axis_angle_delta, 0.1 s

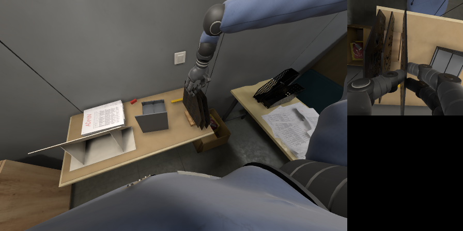R 629 -181 1219, -1 9 -100, -31 95 9, 0, tips 0 -10 176, 15 10 178, -15 10 178. Base. Head -5 56. Camera 126 -16 1730, 55 -4 -83, -9 -100 -1

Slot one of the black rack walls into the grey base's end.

position: 0.4 3.3 0.4; rotation: -0.06 -0.02 1.00 13.4; thumb: 0.0 3.1 -2.0; index: 0.0 -2.6 -1.4; middle: 0.0 -2.6 -1.4
base: 0.0 0.0 0.0
